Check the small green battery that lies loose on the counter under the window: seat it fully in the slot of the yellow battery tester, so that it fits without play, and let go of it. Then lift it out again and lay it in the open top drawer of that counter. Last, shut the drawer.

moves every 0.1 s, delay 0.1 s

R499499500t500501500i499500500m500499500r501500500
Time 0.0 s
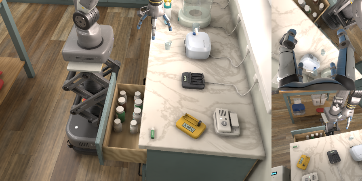C547 R518671513500600500510500599126t500427623i572500623m500572623r428500623e457616543

R500500496499504499500t500512500i488500500m500488500r512500500
R502501490498509498500
R505503482498516496500t500510499i490500499m500490499r510500499
R508504474497524493500t500507499i490500499m500490499r510500499
R510505469496529491500t500506500i489500500m500489500r511500500
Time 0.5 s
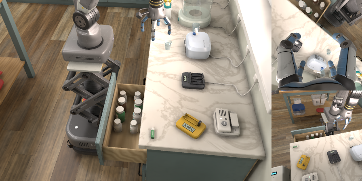C547 R521672508504600497528502596105t500441623i559500623m500559623r441500623e458617542

R511505466496531491500t500505500i488500500m500488500r512500500
R511506465497532490500t500506500i488500500m500488500r512500500
R512506465497533488500t500507500i488500500m500488500r512500500
R512506465498532487500t500508500i488500500m500488500r512500500
R511506466500532487500t500508500i490500500m500490500r510500500
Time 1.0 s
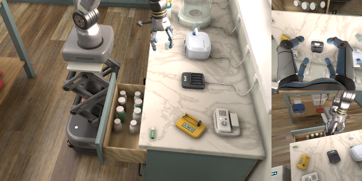C547 R528675489518597485578496563078t500451623i542500623m500542623r458500623e461619536

R511506465501532486500t500509500i495500500m500495500r505500500
R511506465501531485500t500512500i496500500m500496500r504500500
R511507466502530484500t500504499i492500498m500492498r508500498
R511508467503530484500t500515496i475500491m500475491r525500491
R511509467504530483500t500505500i494500499m500494499r506500499
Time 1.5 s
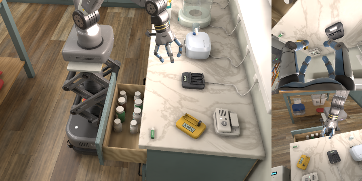C547 R535680470531591474595470510053t500463623i530500622m500530622r470500622e464624529

R511510467504529482500t500515496i487500495m500487495r513500495
R510512468505528481500t500496502i514500504m500514504r486500504
R510513469506528481500
R510514470508528480500
R510516471508527479500
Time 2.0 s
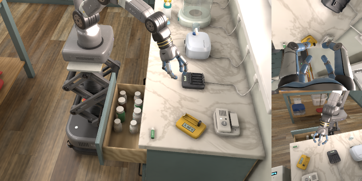C547 R542686452543582463571444457048t500468623i530500622m500530622r470500622e468630521

R509518471508525479500
R509519472509524478500
R509521473510524477500
R508522474511523478500
R507520479509519480500
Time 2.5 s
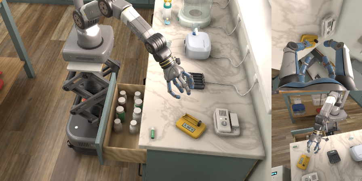C547 R547697436554570453517437424053t500467623i533500623m500533623r467500623e471640513

R505516484507514484500
R503510490505509489500
R501504495502504495500
R500500499501502498500
R500499500
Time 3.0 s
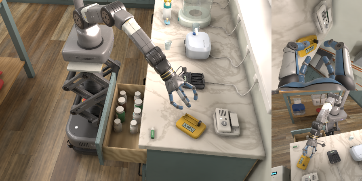C547 R550704429559563449489445418053t500467623i533500623m500533623r467500623e473648508

hold
hold
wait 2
R498498501
R498497501
hold
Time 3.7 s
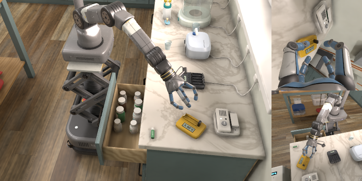C547 R550704429559563449488445417053t500467623i533500623m500533623r467500623e473648508

hold
R499500500
R500505495501500502500
R501510490503500503500
R502514489504500504500
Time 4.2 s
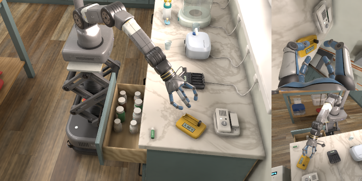C547 R550704429558564450489445417053t500467623i533500623m500533623r467500623e474650507

R501515490503500504500
R500514494502500502500
R499512497
R499511499
R499509500t500506500i495500500m500495500r505500500
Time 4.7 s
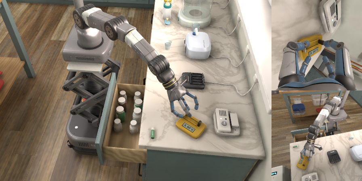C547 R551713424554570453492449414053t500467623i533500623m500533623r467500623e476663503

R499506501t500512500i489500500m500489500r511500500
R499502501t500512500i488500500m500488500r512500500
R499500501t500501500i496500500m500496500r504500500
R499500500t500505498i494500498m500494498r506500498
R499500500t500507497i492500497m500492497r509500497
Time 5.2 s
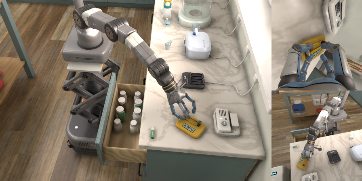C547 R551716424555569453491449414034t500476624i523500623m500523623r476500623e476665503

R499500501t500506498i494500498m500494498r507500498
hold
R499499501t500504499
hold
R497499504r506500498
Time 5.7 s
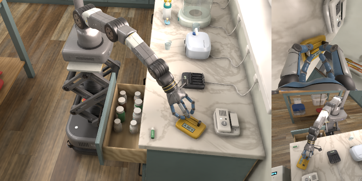C547 R551717424555569453491449414025t500479623i517500621m500517621r478500623e476665502

R493499507t500505499i499500500m500499500
R491499509r507500498
R491498509i498500500m500498500
R492498509t500506498r508500498
R492499509i497500499m500497499r508500497
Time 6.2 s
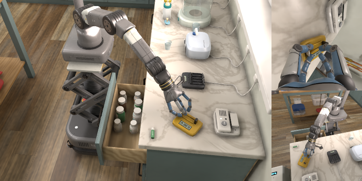C547 R548717428555569453491449415023t500479623i516500621m500516621r478500623e475657504

R492499509t500507498r509500497
R493498508i498500499m500498499
R495498505t500507497i498500499m500498499r510500496
Rt500507497
Rt500505498i498500500m500498500r508500497
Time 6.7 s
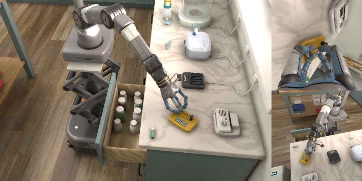C547 R545716431555569453491449415015t500485621i513500620m500513620r484500621e473650506

Rt500501500i500500501m500499501r502500500
Ri499500500m500499500r501500500
Rt500498501i502500501m500502501r498500501
R500497500t500494502i507500502m500507502r493500503
R500496499t500491502i510500503m500510503r490500503
R500494499
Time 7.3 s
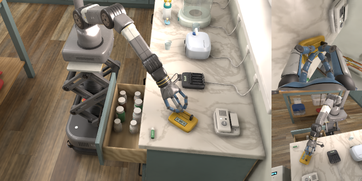C547 R545716431555569453492449414019t500483622i516500621m500516621r484500621e473650506

R501489499501503501500m500505501r495500501
R501484498502507501500t500501500i500500501m500501500r500500501
R497482496502510502500t500504499i495500498m500495498r505500498
R490483494502512502500t500503500i497500500m500497500r503500500
R479490489503515502500t500502500i496500499m500497500r504500499
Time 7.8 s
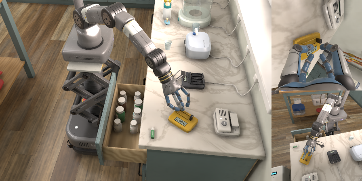C547 R545710429548572449483451415025t500481622i519500622m500519622r481500622e474650507

R470498485503517501500t500500501i500500501m500500501r500500501
R465502482501518501500t500502499i497500499m500497499r503500499
R463504482501518501500t500499500i501500500m500501500r499500500
R462504482500519501500t500500501i501500501m500501501r499500501
R462504483499519501500t500499501
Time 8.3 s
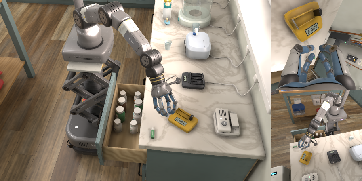C547 R527710420528575440458453422023t500482622i517500622m500518622r483500622e471648506

R463504483498518500500
R465504483498517500500
R470503486498515500500
R478501490498511499500
R487500494498507500500
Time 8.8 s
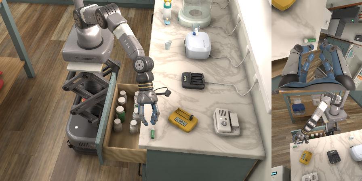C547 R509712411509573432437451440025t500481623i519500623m500519623r481500623e468648504

R493500498
R497499500
hold
hold
hold
R505502497
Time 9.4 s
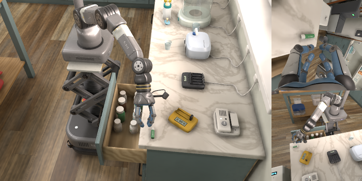C547 R507713410506572431435450443025t500481623i519500623m500519623r481500623e467649503

R511506493
R515510491
R514511492500501499500
R509510495
R505508498
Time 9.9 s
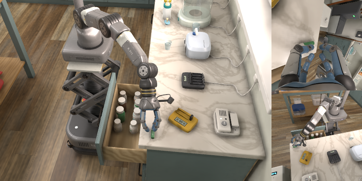C547 R512717407505572431434451443025t500481623i519500623m500519623r481500623e471659500

R502508499
R500508500
R499508500
R499507500
R499504501
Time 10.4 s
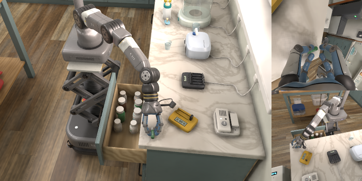C547 R514722406505572431434451444025t500481623i519500623m500519623r481500623e472665499

hold
hold
Ri494500500m500494500
hold
Rm500494500
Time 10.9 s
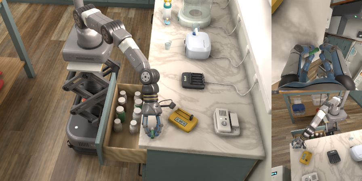C547 R514723406506572431434451444023t500482623i518500624m500518624r482500623e472665499

R498500500t500503499i496500498m500497498r505500498
Rt500506497i493500495m500493495r510500495
Rt500508496i491500494m500492494r512500494
Rt500505498i495500497m500495497r509500496
Rt500503500i501500501m500501501r505500499
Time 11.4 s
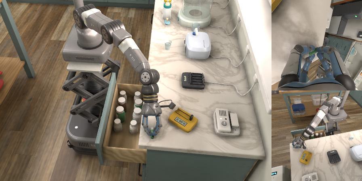C547 R514724406505572431434451444011t500484622i508500620m500508620r484500622e472665499

Rt500502500i503500502m500503502r504500499
hold
hold
hold
R500496500
R500493500t500503499r506500498
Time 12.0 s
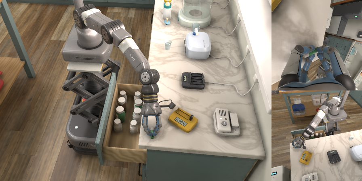C547 R514723406505572431434451444013t500484623i510500621m500510621r483500623e472665499

R499491501i499500500
R499489501m500499500
R499485501t500504498
R499481501
R499479501
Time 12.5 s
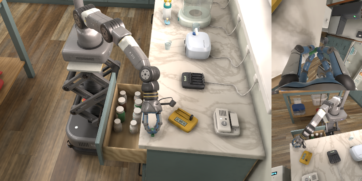C547 R514719406505572431434451444014t500483623i509500621m500510621r483500623e472663500

R499480500
R499487500
hold
hold
hold
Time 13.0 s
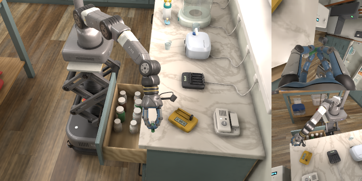C547 R514712406505572431434451444013t500483623i509500621m500510621r483500623e471660500

R502497503501497500500
R506495506501494501500
R511493509502490501500
R514492512503486500500
R516491513503484500500
R518493514502483500500i500500499m500500499
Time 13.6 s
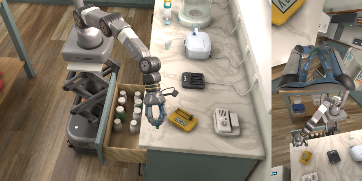C547 R519709409514574434443452433013t500483623i509500621m500510621r483500623e471657502

R519494515501483499500
R519495515501482499500
R519497515500482499500m500501500
R520497515499482498500m500500501
R520498515499482498500
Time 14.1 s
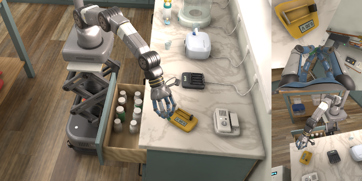C547 R530707417535575444467454418013t500483623i509500620m500510620r483500623e470652503

R520499515498483498500m500499500
R519500515497483497500m500500499
R518500514496484497500
R515500511496487497500
R511500509498490498500m500500501
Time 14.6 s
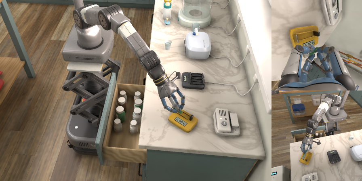C547 R542707425554571454492450414013t500483623i509500620m500510620r483500623e471651504

R506499505499494499500
R502499503499497499500
hold
hold
hold
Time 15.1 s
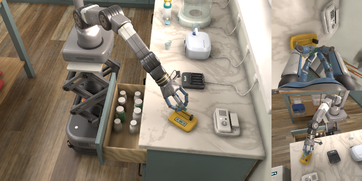C547 R545708428560568458499448414013t500483623i509500620m500510621r483500623e471651504

R505503500500501500500
R510507500500502500500
R509510500500502500500
R505511500500502500500
R502511500
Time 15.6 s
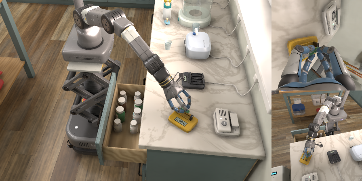C547 R549712428559569457498448414013t500483623i509500620m500510621r483500623e473655504

R499511500
R499510500
R499509501t500503499r504499499
R499505501t500501500r501500500
Rt500499500i501500500m500501500r499500500
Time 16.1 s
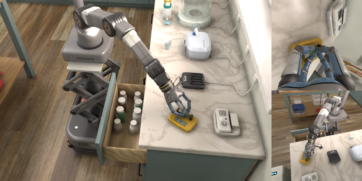C547 R549717428558568456497448415013t500484623i509500620m500510621r483500623e474658503

Rt500496500i504500500m500504500r497500500
Rt500494500i506500500m500506500r494500500
Rt500493500i509500502m500510501r493500500
Rt500492501i509500503m500509502r493500500
Rt500492502i507500503r493500501
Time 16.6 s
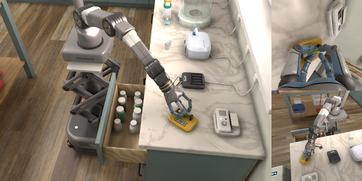C547 R549717428559568456497448415023t500481621i516500621m500517621r480500622e474658503

Rt500492502i505500501m500504501
Rt500492503i503500501r498500501
Rt500491503r501500500
Rt500491503r502500500
Rt500490504r502500500
R499501501t500487504i502500500m500503501r499500500
R500496500500500500500t500486504r499500500
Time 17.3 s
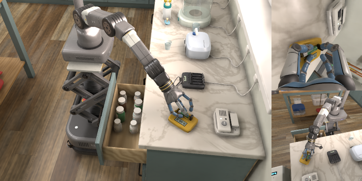C547 R549717427559568456497448415030t500479621i522500623m500522623r476500623e474658503

R503491499499501499500t500486503i502500500m500502500
R508490494497503497500t500499500
R511495490496504495500t500507499
R512500488496504495500t500509498
R511501489497504496500
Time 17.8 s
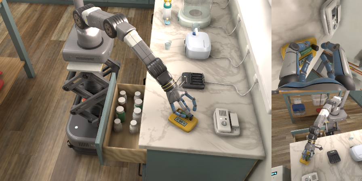C547 R552715425560564452492445417042t500469625i524500623m500525623r475500623e476661503

R506500494498502497500
hold
hold
Rt500506500i493500500m500495500r506500500
Rt500512500i488500500m500488500r512500500
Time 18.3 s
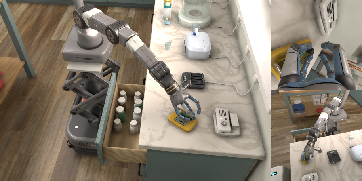C547 R556715422561560448486443419036t500475623i525500623m500525623r475500623e477668502

Rt500508500i493500500m500493500r507500500
Rt500502498i495500497m500496498r505500497
Rt500503496i494500495m500495495r508500494
Rm500495496r508500495
Rt500508497i493500497m500493497r510500496
